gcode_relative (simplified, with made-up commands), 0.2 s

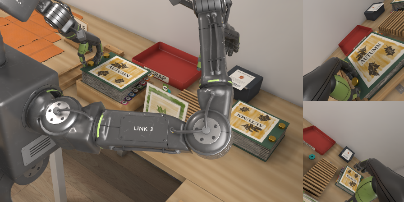R 448 -355 1105, 0 1 -100, 100 -1 0, 96, tips 15 -12 123, 21 106 124, 4 106 125, -13 107 122, -28 104 102. L 422 78 914, -1 0 -100, -98 21 1, 24, tips 14 -27 124, 23 -66 125, 6 -67 125, -10 -42 57, -22 -41 51. Base. Camera -381 -715 1632, 66 43 -62, 59 -80 7

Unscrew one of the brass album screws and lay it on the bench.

T1 G91 G1 X-0.2 Y0.4 Z0.2
T2 G91 G1 X0.3 Y0.2 Z-0.3 A0.3 B-0.1 C-18.0 S26.0
T2 M100 (index) 0.0 -1.1 0.0
T2 M100 (middle) 0.0 -1.0 -0.1
T2 M100 (ring) 0.1 0.5 1.9
T2 M100 (little) 0.3 2.0 2.3
